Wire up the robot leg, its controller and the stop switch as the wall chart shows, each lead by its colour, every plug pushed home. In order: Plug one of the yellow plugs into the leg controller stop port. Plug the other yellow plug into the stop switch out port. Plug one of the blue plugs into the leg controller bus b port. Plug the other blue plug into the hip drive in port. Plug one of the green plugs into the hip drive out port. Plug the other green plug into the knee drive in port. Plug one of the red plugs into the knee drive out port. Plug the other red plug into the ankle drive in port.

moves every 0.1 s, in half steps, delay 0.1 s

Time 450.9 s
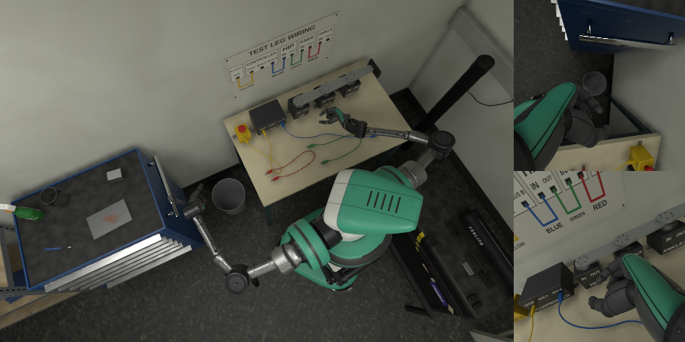C571 R564861442418557510514503599013t514527625i515567626m506543574r490540566l479539560e679823383 L416854353521545587544416533013t515473624i515433625m506457574r490460566l478461560e463836253

R519490495535486485500
R520492491535486485500
R519494485532486486500
R514496488518492491500
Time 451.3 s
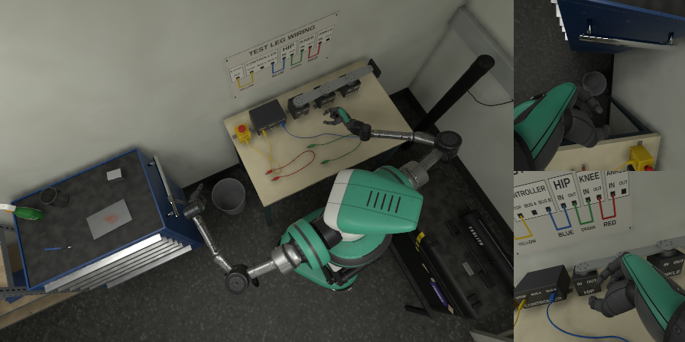C571 R569859441423562517504477597013t514527625i515567626m506543574r490540566l479539560e682816380 L416854353521545587544416533013t515473624i515433625m506457574r490460566l478461560e463836253

hold
R500500500
R498500500500498500500
hold
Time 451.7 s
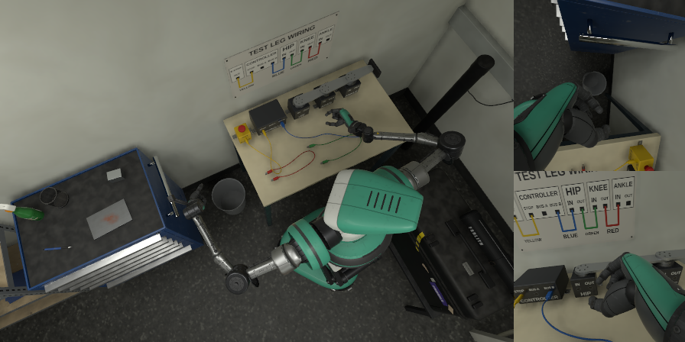C571 R570858440425563520499469595013t514527625i515567626m506543574r490540566l479539560e683813378 L416854353521545587544416533013t515473624i515433625m506457574r490460566l478461560e463836253

R500500500500500500500
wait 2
B500501501
B501506508
B503516522
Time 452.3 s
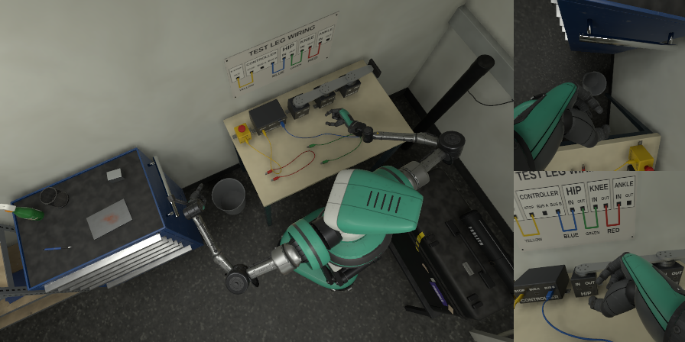C571 R570859440425563519499469595013t514527625i515567626m506543574r490540566l479539560e683813379 L416854353521545587544416533013t515473624i515433625m506457574r490460566l478461560e463836252

B506528539
B507539553
B508547564
R495496495 B508552571
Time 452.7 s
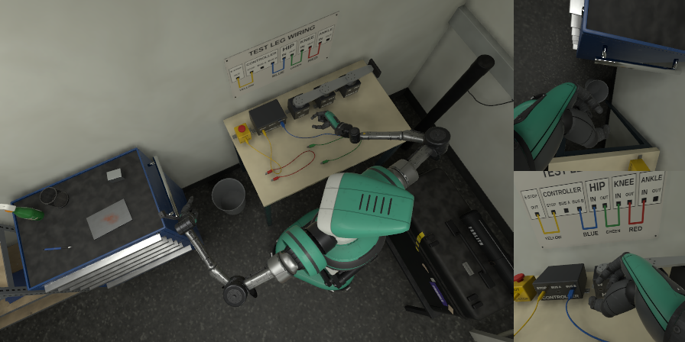C571 R548859435423563512489469595013t514527625i515567626m506543574r490540566l479539560e665813385 L402853334512545588541417537013t515473624i515433625m506457574r490460566l478461560e458836237

R501496496 B508554574
B507553572
B507548567
B507541557
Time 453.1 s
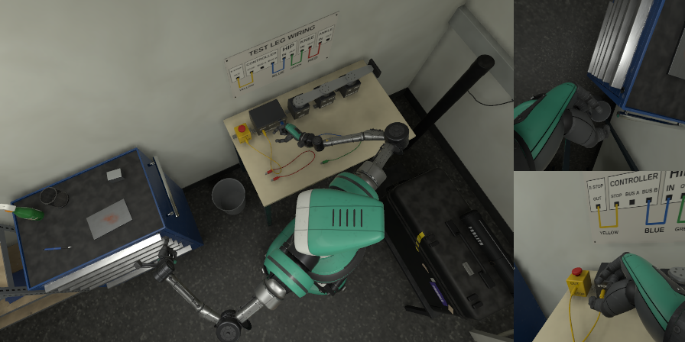C571 R500859416423563496470469590013t514527625i515567626m506543574r490540566l479539560e627813391 L379854287494545589532416544013t515473624i515433625m506457574r490460566l478461560e454836205

B506531543
B504520527
hold
hold
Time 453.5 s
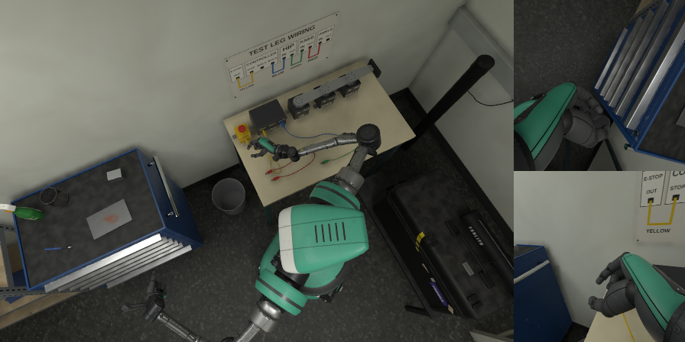C571 R473858399424564487459469586013t514527625i515567626m506543574r490540566l479539560e602813391 L369854255483545588526416548013t515473624i515433625m506457574r490460566l478461560e455836185

hold
hold
hold
hold
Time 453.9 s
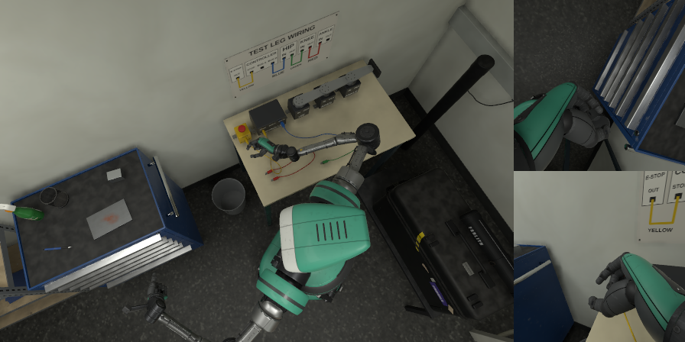C571 R474859399424563486459469586013t514527625i515567626m506543574r490540566l479539560e602813391 L370853256482545587526416548013t515473624i515433625m506457574r490460566l478461560e455836184

hold
hold
hold
hold
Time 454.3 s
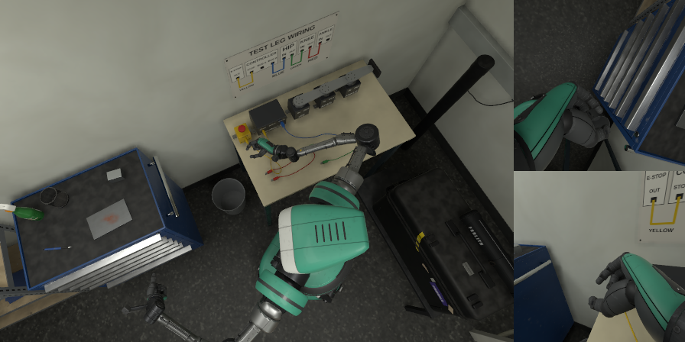C571 R473859399424563486459469586013t514527625i515567626m506543574r490540566l479539560e602813391 L370854255483545588526416548013t515473624i515433625m506457574r490460566l478461560e455836184

R505500505511490493500
R513500511521480487500
R526500512527476485500
R535500510527476485500
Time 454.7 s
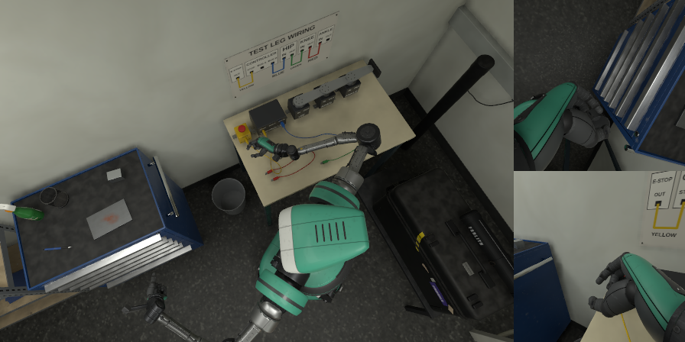C571 R475859400428568486452465580013t514527625i515567626m506543574r490540566l479539560e603811390 L370854255483545588526416548013t515473624i515433625m506457574r490460566l478461560e455836184

R541502506527476483500
R545504507527476483500
R549504507527474483500
R554504509525474484500
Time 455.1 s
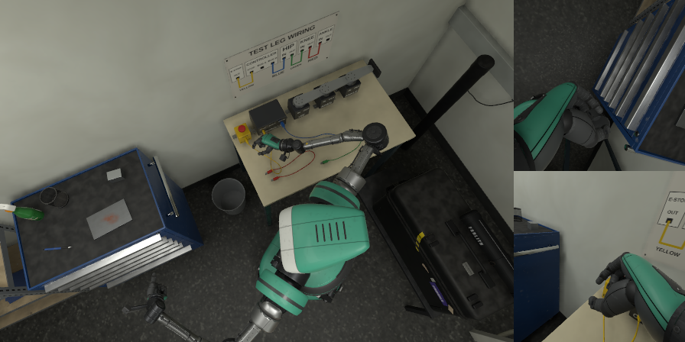C571 R483860402438578489435457563013t514527625i515567626m506543574r490540566l479539560e607801386 L370854255483545588526416548013t515473624i515433625m506457574r490460566l478461560e455836184

R556504509522474482500
R560506510522474482500
R564506509524474482500
R566506509525474484500
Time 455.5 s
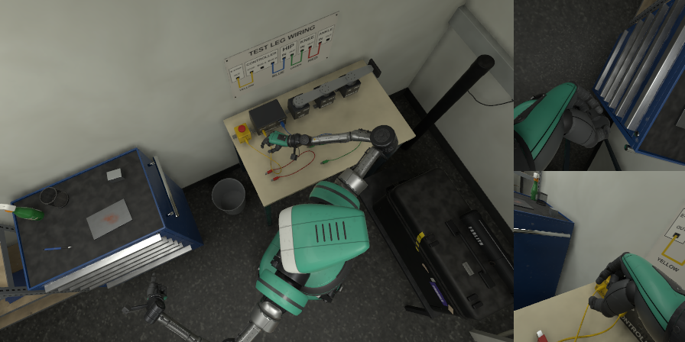C571 R494861404450586493420457542013t514527625i515567626m506543574r490540566l479539560e612795379 L370854255483545588526416548013t515473624i515433625m506457574r490460566l478461560e455836184

R568506510522472482500
R569506512520470483500
R571508511520470481500
R571508511518470481500e523502470
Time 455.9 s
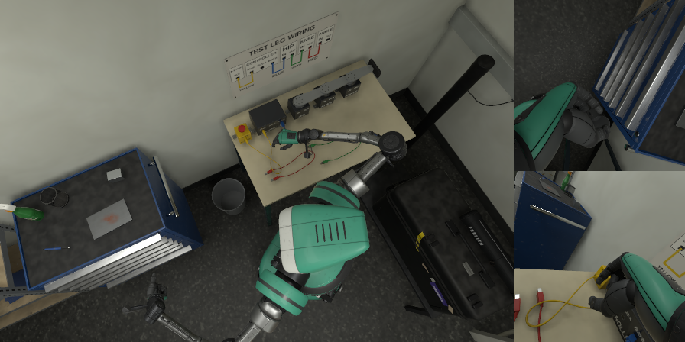C571 R509863406462592500409462518013t514527625i515567626m506543574r490540566l479539560e619793371 L370854255483545588526416548013t515473624i515433625m506457574r490460566l478461560e455836184

R573508511518470481500
R575508512519470483500
R578510514518470481500
R578510514516470482500
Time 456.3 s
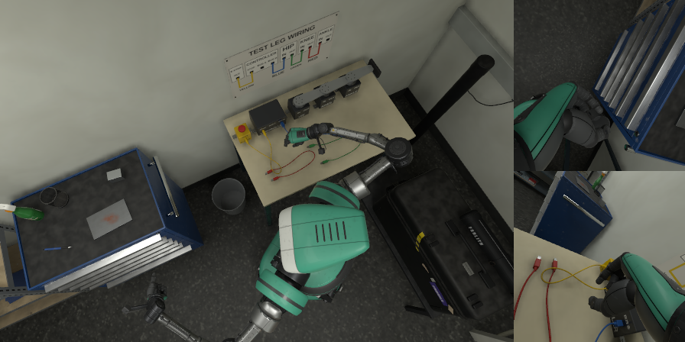C571 R524865409473596507404473494013t514527625i515567626m506543574r490540566l479539560e623793365 L370854255483545588526416548013t515473624i515433625m506457574r490460566l478461560e455836184

R578508514514468480500
R578508514514468480500
R578508516514468480500
R580510515512468481500
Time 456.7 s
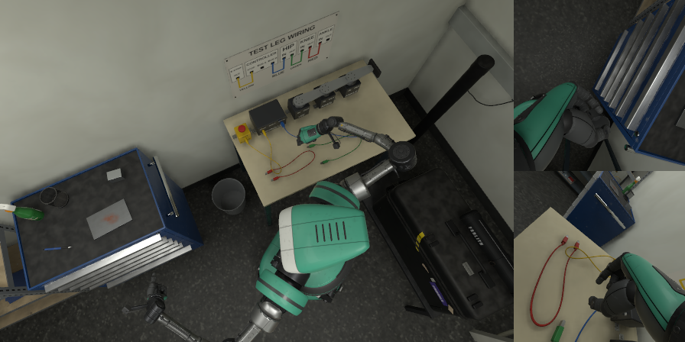C571 R540867412484598514405488470013t514527625i515567626m506543574r490540566l479539560e625792360 L370854255483545588526416548013t515473624i515433625m506457574r490460566l478461560e455836184

R580510515511466479500e501498496
R580510515509466479500e501498498
R578510516507466480500e499498502
R578510516505466478500
